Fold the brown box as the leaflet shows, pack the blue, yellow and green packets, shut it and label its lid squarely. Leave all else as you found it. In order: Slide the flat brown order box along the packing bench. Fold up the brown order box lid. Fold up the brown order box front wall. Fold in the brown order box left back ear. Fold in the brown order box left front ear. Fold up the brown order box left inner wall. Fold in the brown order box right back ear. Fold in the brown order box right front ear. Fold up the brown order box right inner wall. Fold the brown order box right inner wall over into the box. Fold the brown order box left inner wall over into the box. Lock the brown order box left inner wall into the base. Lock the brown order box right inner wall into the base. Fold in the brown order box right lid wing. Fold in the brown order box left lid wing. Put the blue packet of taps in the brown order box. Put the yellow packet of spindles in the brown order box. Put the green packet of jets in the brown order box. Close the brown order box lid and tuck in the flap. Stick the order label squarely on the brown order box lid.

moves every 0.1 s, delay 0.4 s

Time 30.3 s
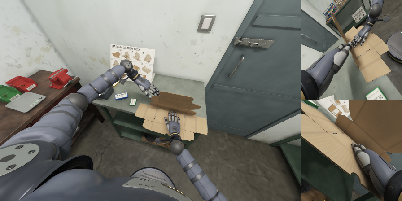C550 R536673332504591542509458590031t556603575i527644596m504654601r482645597l461623586e574634221 L489628364500600501404500527030t559397574i525357597m504347602r482355597l461380589e413590315 E515550

Rt499501499l500500499 L494518479t499500500
Li502500500
Rm501492509l500501498 L500502500i503500501
R501513497t499500500l500501498 L501501502
Rl500501498 L504493513i503501501
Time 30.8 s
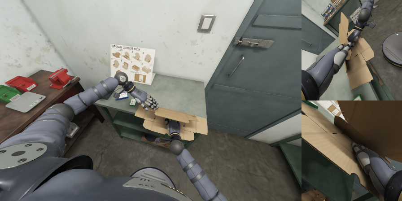C550 R536672332504591542509458590030t557603575i527643597m504653602r482645598l461621587e574634221 L484637346500600500404500527030t556396574i526356596m504347602r482355597l461380588e402594305 E515550

Rr501494506l500501497 L508481528i503500499
Rm501492508l499501496 L509477539
Rl499502495 L506479543i500501500
Rl499502495 L495484537e516486518
Rl500501499 L481487529i499501502
